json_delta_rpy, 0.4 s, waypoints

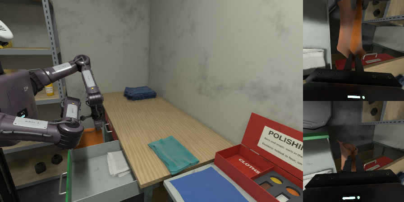R 258 252 878, 2 45 -89, -27 86 43, 12. L 388 285 878, -8 42 -90, -23 87 43, 8. Base. Camera 536 -733 1441, 21 92 -34, 98 -21 3

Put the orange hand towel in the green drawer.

{"right": {"position": {"x": 24.7, "y": -122.5, "z": -72.0}, "rotation": {"roll": 5.4, "pitch": 1.5, "yaw": 0.4}, "grip": 0.07}, "left": {"position": {"x": 29.4, "y": -124.5, "z": -71.9}, "rotation": {"roll": 6.2, "pitch": 0.9, "yaw": -0.4}, "grip": 0.04}, "base": {"forward": 0.0, "left": 0.1, "turn_left": 0.0}}
